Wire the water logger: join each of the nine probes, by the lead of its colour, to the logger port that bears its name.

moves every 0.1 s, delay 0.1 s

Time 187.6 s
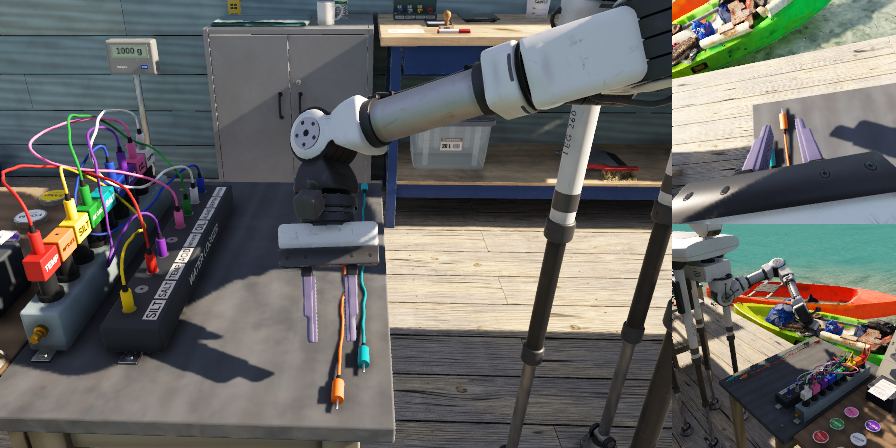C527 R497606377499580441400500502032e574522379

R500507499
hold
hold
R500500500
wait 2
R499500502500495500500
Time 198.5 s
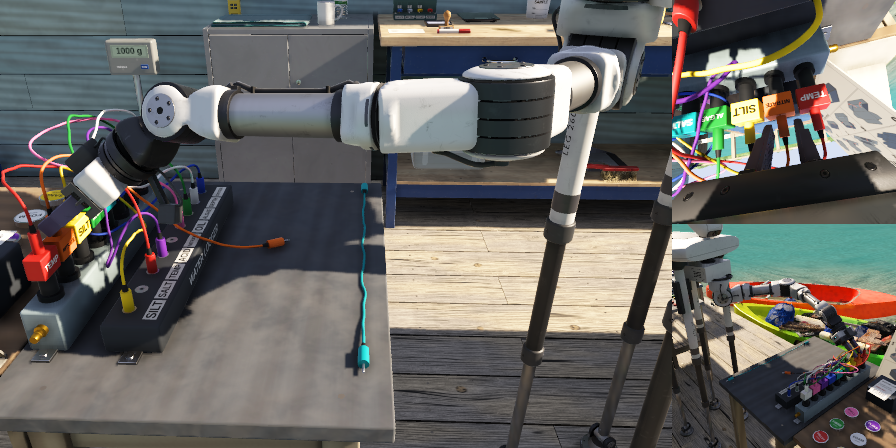C527 R409583415421561504495500400028e545540389

R537473499e534478482
R544469498e539474482
R546466498e542475484
R546467498500499497500e539474489
R546469498499497493500e534469495
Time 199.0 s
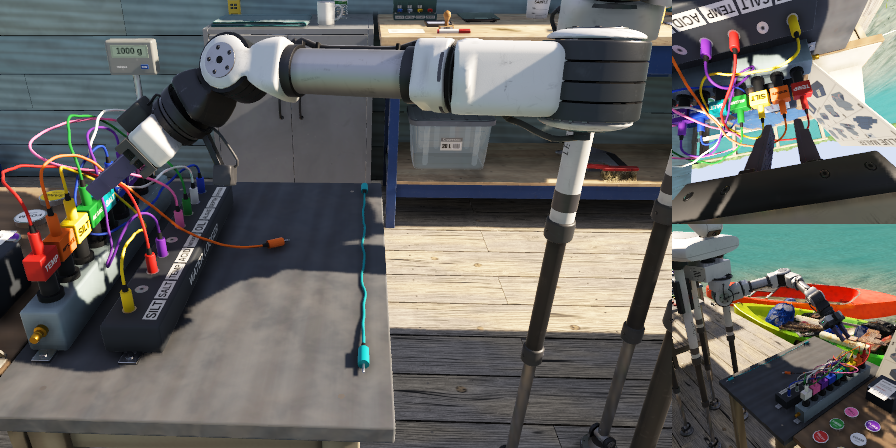C527 R431567414420561504495500400028e565527381

R545472498500494487500e525466501
R544475498501491480500e512474504
R541481501501489477504e499484506
R536491506502489476500e488494506
R530502511503488476500e477503507
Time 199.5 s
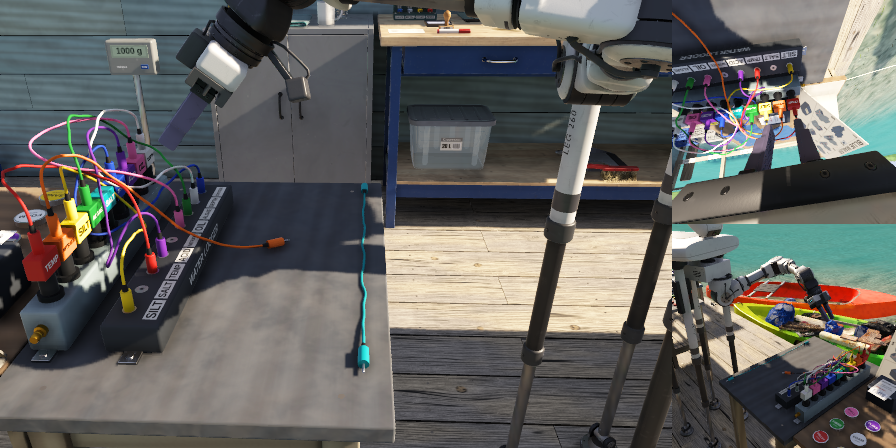C527 R454554413442581494510500401028e570516382

R525513515504488476500e473503509
R519525521505488476500
R514534526506488476500
R510539529508488477500
R509540529509488478500e466516514
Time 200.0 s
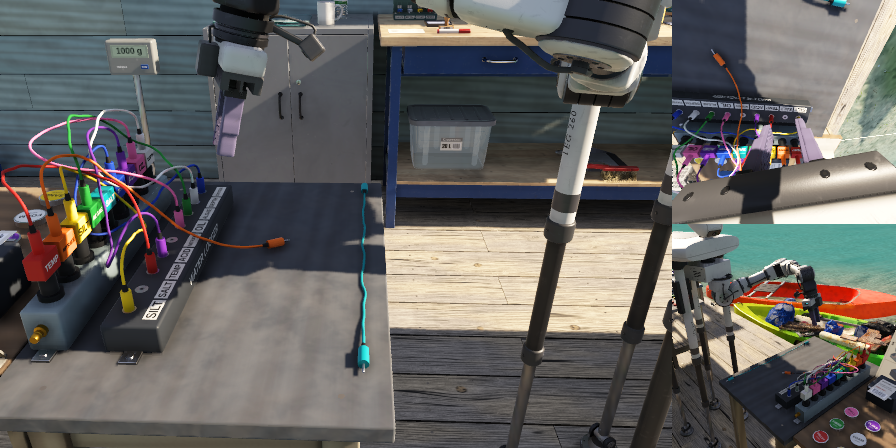C527 R465566423484599495532500405032e553520389

R509540530509489479500e469514515
R509539531510489479500e471517515
R509538532511488479500e473526513
R508537533512488480500e475532512
R507536534513489481500e478533512
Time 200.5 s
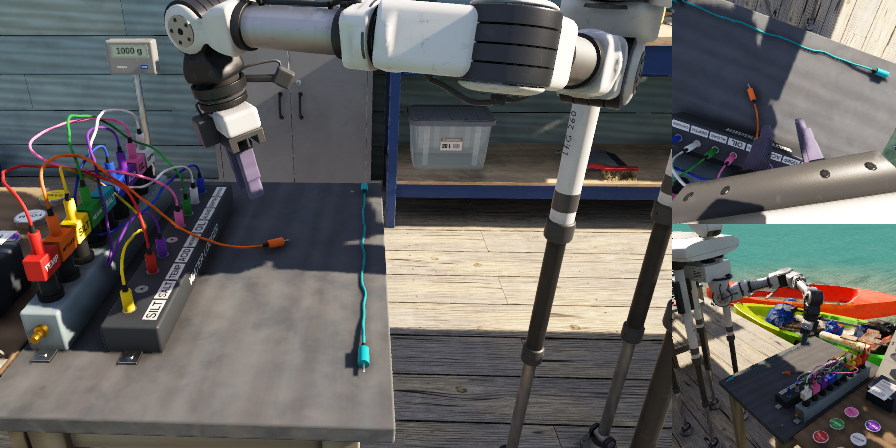C527 R470588440524596514552500414032e538532396

R507534534513489482500e482535511
R506531530511490485500
R505528523509493489500
R503523515506495494500
R501517507503498497500
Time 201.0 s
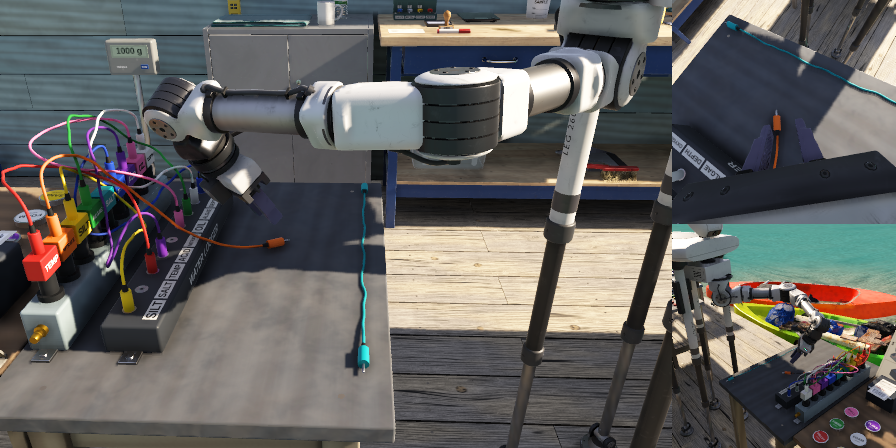C527 R473605456544581538565499424032e531548401

R500509502
hold
hold
hold
hold
hold
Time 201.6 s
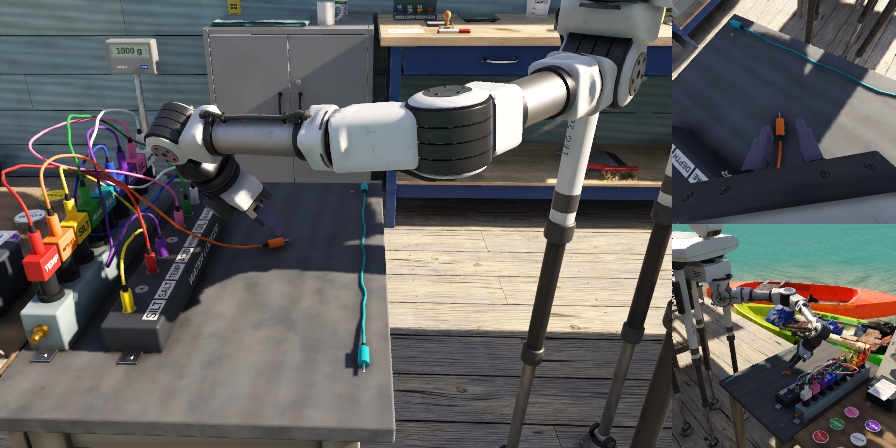C527 R473609457545580540566500425032e531550401

R500507504500501500500
R499513508500502500500
R499516508500503500500
R499515506e496505505
R500512503e499503502
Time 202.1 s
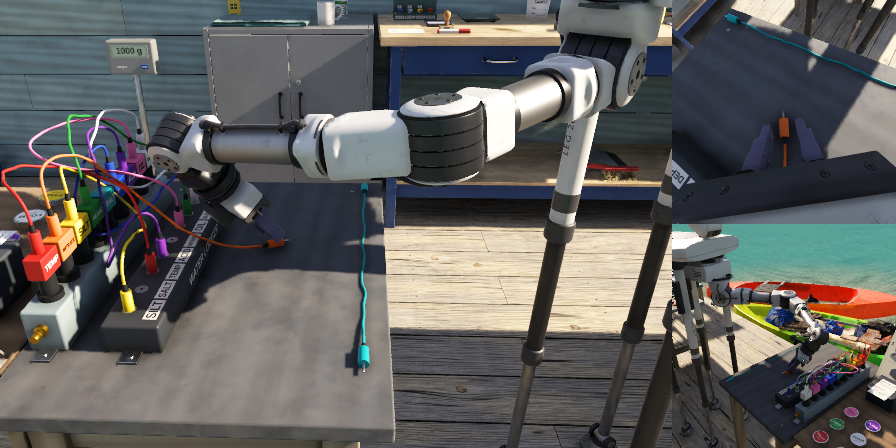C527 R473615460547580538564500423032e529553404

R500508501
hold
hold
R500500500500500500480
hold
hold
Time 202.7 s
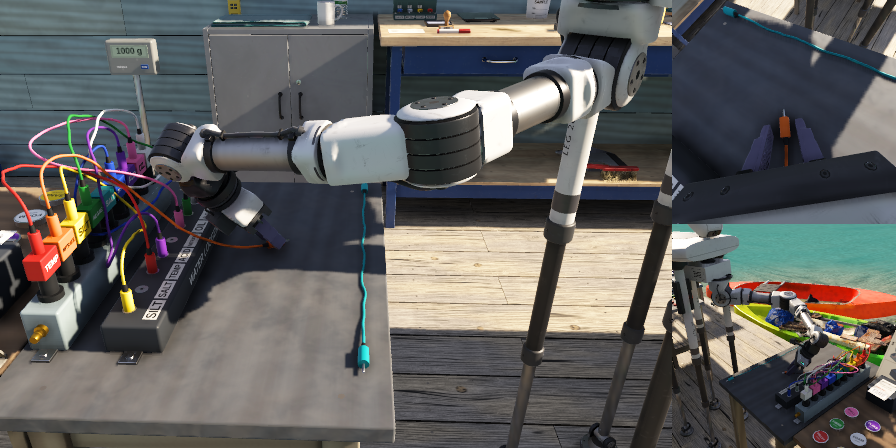C527 R473617460547580538564500423032e529554404

hold
hold
hold
hold
R500504500
R500508500
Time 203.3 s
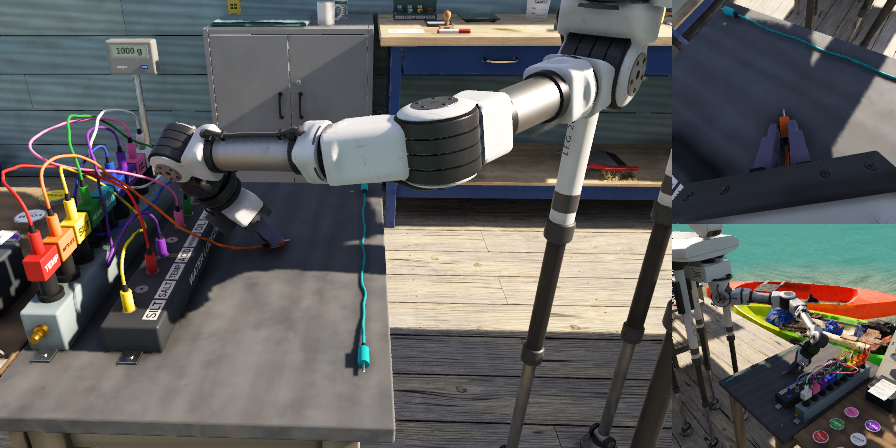C527 R473617460547580538564500423013e529554404

R500509500
R500511500
R500509500500500500500
R500507500500500500493
R500507500500500500493
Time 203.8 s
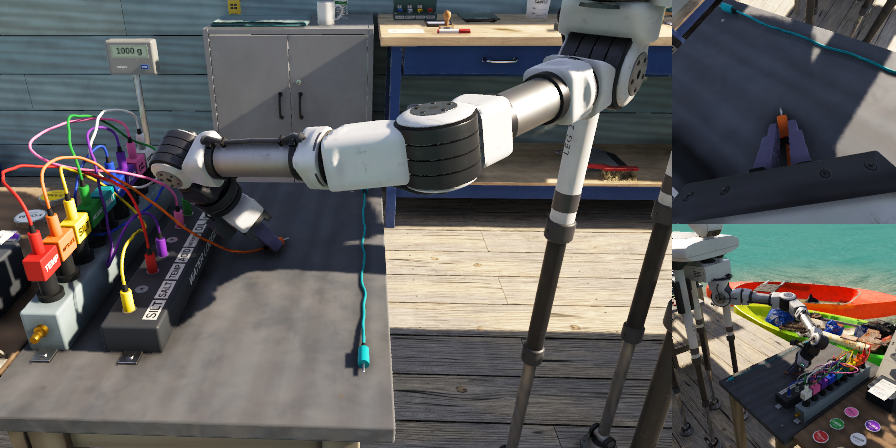C527 R473619460547580539564500423013e528556404

R500507500499500500493
hold
R500507500
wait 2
R500494500498500501500
R499482499497501504500e501483496
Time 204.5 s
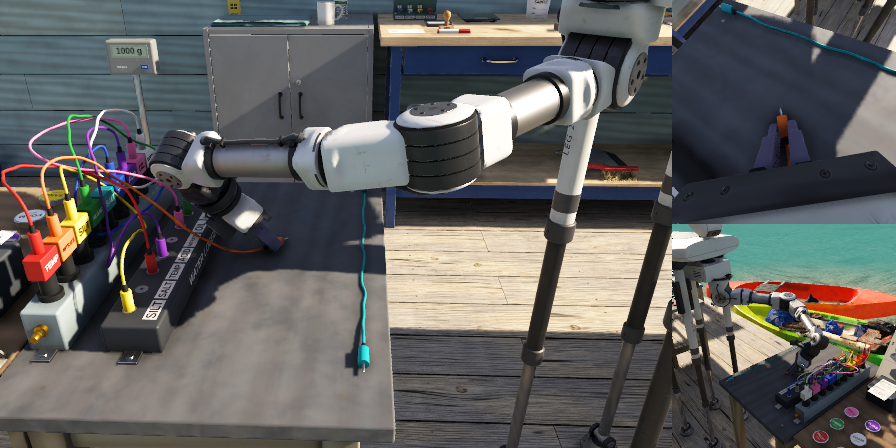C527 R473619460547580539563500423013e529555404

R497470498493505510500
R495468498488508516500
R494473497486509519500
R492479497486509520500e509463495
R492481497487509521500
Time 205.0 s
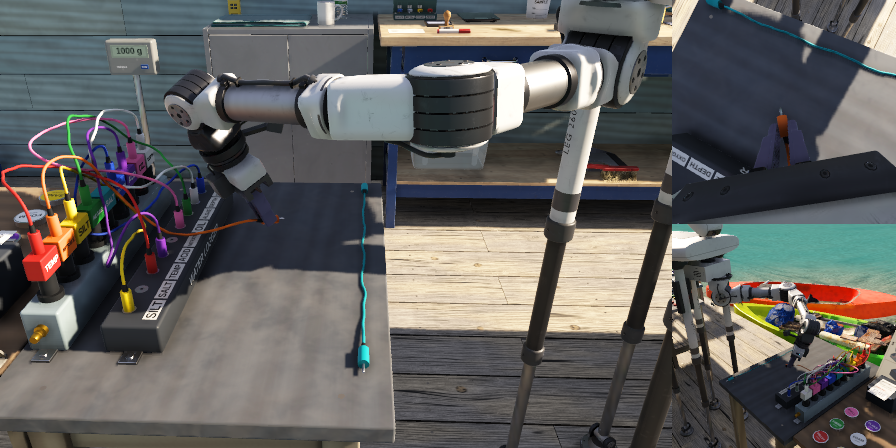C527 R471605459527594518554501416013e532537401

R491481497487509521500
R490481497489510522500
R489482498490510522500
R488482497490510522500e514476495
R486482496491510523500e514478496
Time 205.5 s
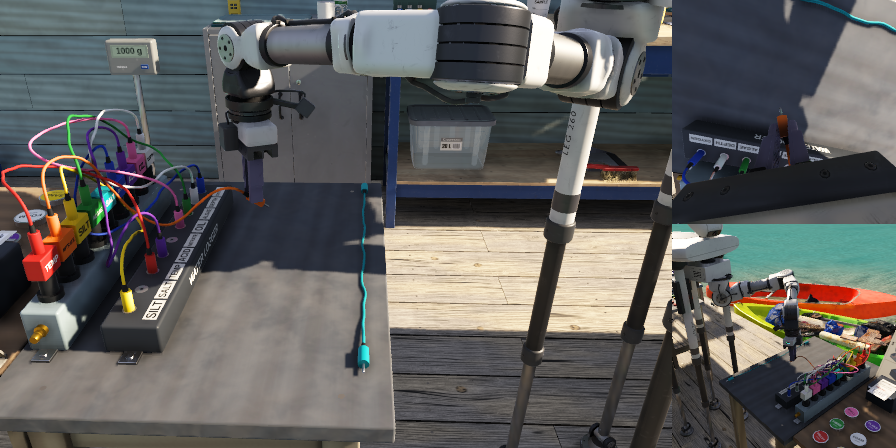C527 R465594458488599496538501407013e538523398

R483484495492510523500e515485493
R481485494493511523500e516490491
R477487493495512523500e515496490
R472489491496513523500
R465495488497514522500
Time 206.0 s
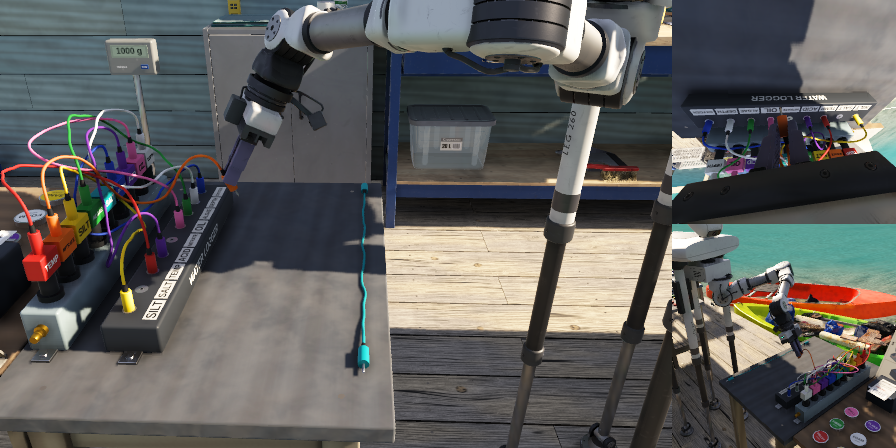C527 R454586455446583491517501402013e546519393

R460501486498514522500e510525485
R461512487499512518500e504532488
R467521489500510514500e500537491
R478524494500506508500e497532495
R489521497500502504500e495521500
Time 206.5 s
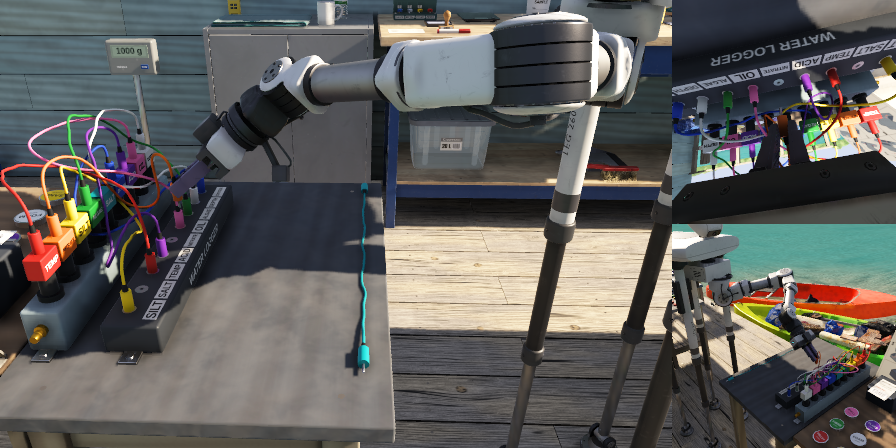C527 R436591449421561504495500400013e548535388

R496515500e495512502
R498510499e499507500
Re498504501
hold
hold
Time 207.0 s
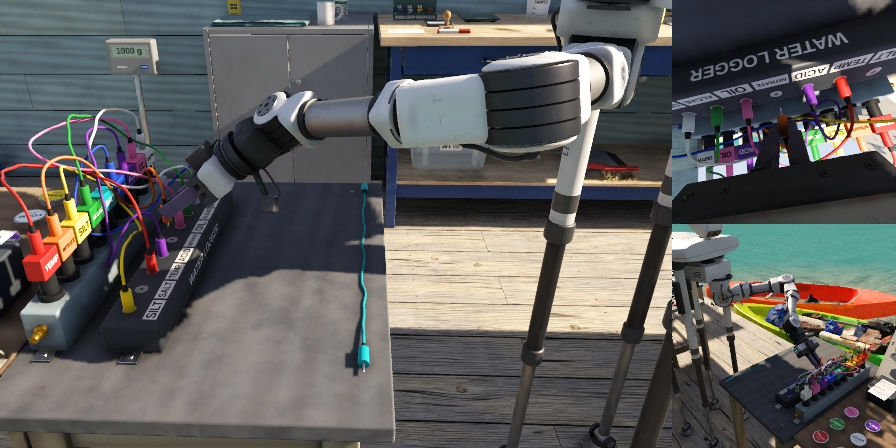C527 R434596449420560504495500400013e547538388

R501501500
hold
hold
hold
R500505501
R500510501
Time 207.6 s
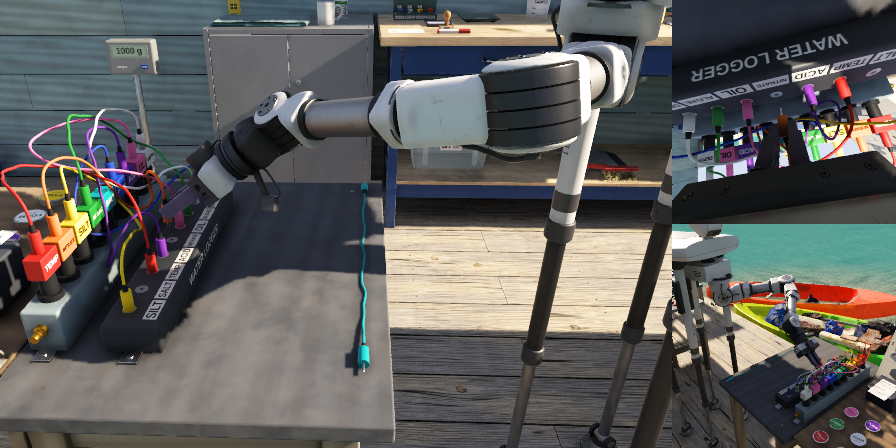C527 R434596449420560504495500400013e547539388

R500511501
R500508500
R500507500
R500507500
R500507500
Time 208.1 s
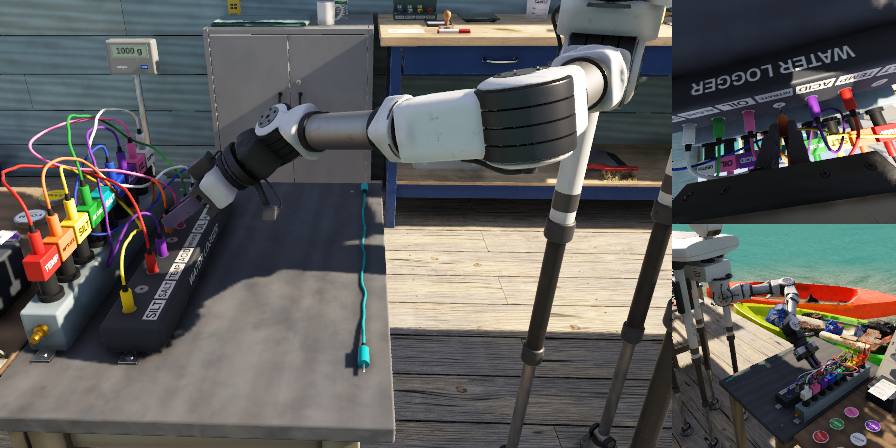C527 R434602449420560504495500400013e547543388

R500508500
hold
R499505500
hold
hold
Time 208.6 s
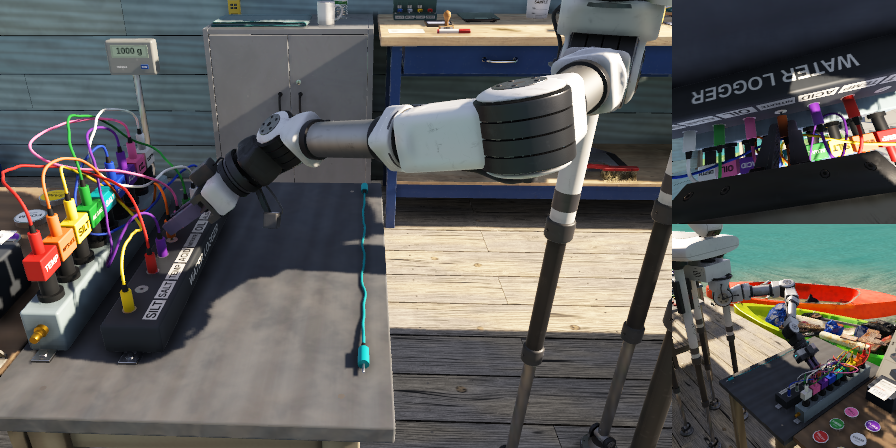C527 R435603449420560504495500400013e547545388

R499507500500500498500
R499511500
R499514499500500497500
R499517499e497501502
R499517499500500496500
R499515500
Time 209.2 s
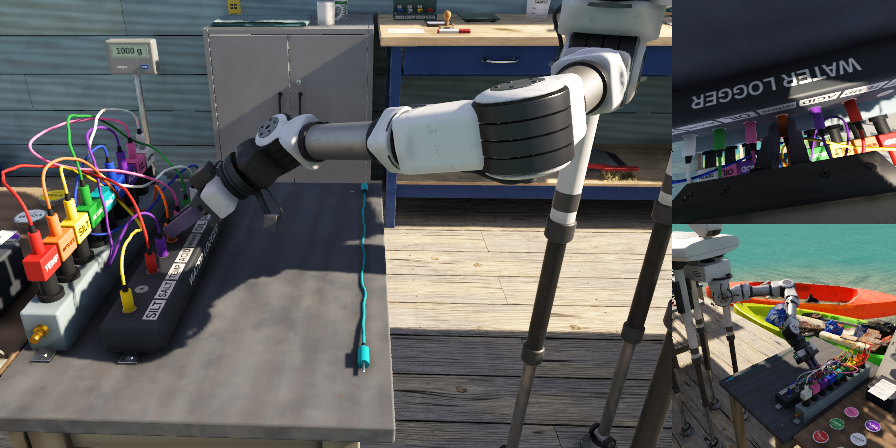C527 R434605449420560505494500400013e546545388

hold
hold
R499510499500499497500
R500505499500499498500
R500502500500500499500
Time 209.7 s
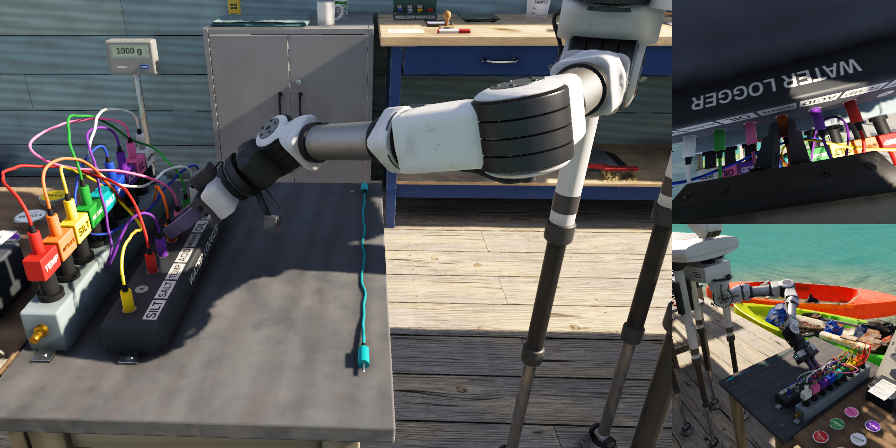C527 R434605449420560504495500400013e546545388

R500499500500500500500
R500498500
hold
hold
R500498500500500500515
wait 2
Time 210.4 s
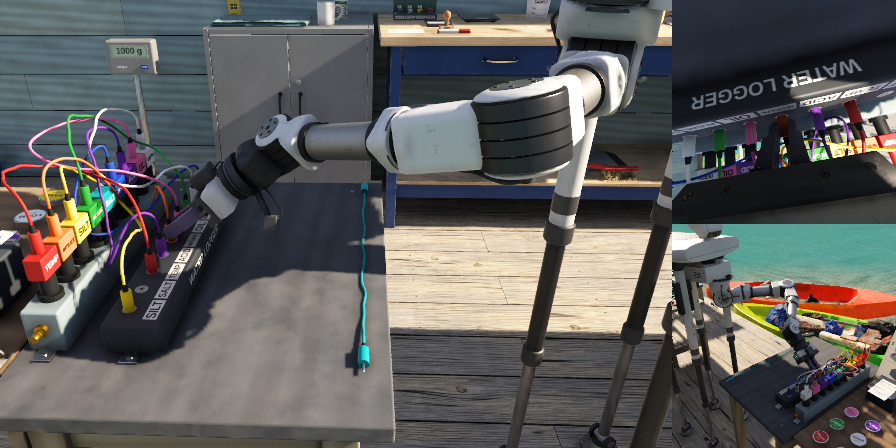C527 R434605449421561504494500400014e546545388

hold
hold
hold
R506496500
R516489499
R528479498e521481489
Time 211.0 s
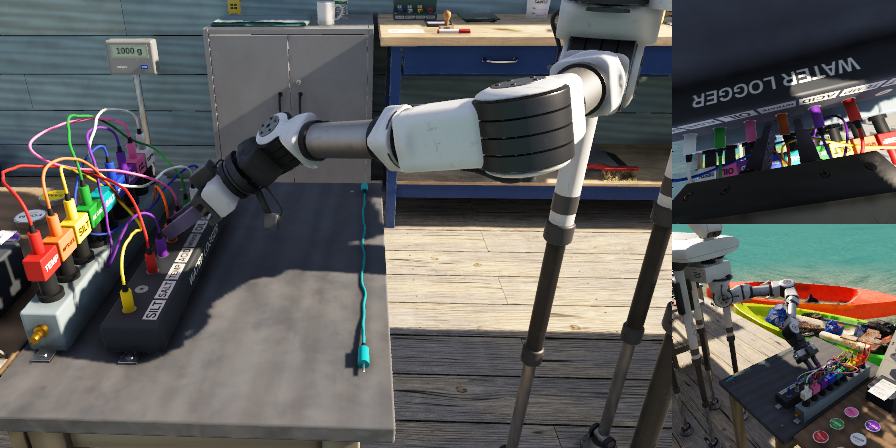C527 R436603449420560504494500400028e549543387

R539471498500499499500e528472487
R543472499500494494500e522466493
R539478500501487487500e507463503
R535487504501483482504e492464513
R534492509502481481500e484470518
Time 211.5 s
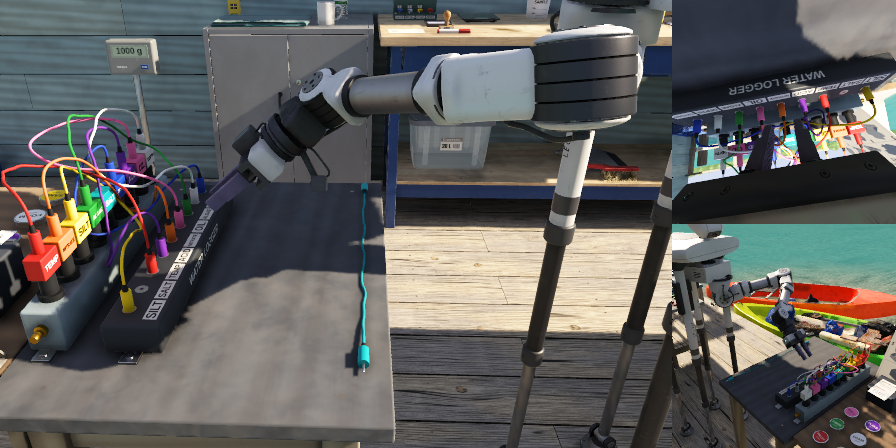C527 R456590448428570495507501400028e556526386

R533497516503480480500e479480518
R532501522505480480500e475487520
R531505527506480481500e474492520
R531507530508480482500e474500519
R530507531509480483500e477505516
